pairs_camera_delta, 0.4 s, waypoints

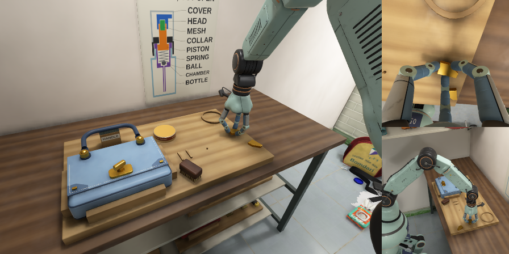R 161 9 740, -4 83 55, 100 -1 10, 25, tips 0 -21 146, 18 10 146, -18 10 147. Base. Camera 462, 4 -83 -56

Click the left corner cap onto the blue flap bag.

position x=-111 y=+0 z=-100 rotation rx=+0.2 ry=-1.7 rz=-1.0 grip=-15 thumb thumb_x=+0 thumb_y=+5 thumb_z=-2 index index_x=-8 index_y=-5 index_z=-4 middle middle_x=+9 middle_y=-3 middle_z=-4
